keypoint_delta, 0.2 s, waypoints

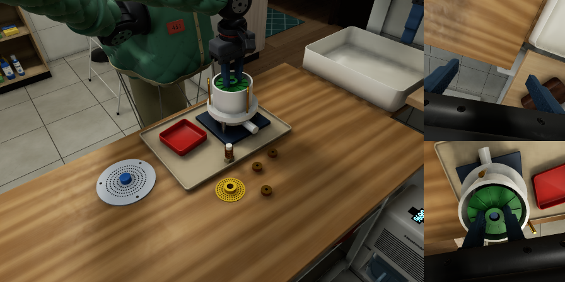R 32 452 713, 0 100 0, -81 0 -59, 29. L 409 283 613, 0 100 0, 75 0 67, 110. Camera 604, -3 69 73, 100 5 0

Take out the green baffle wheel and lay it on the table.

R500465499492499495507499506 L500499501
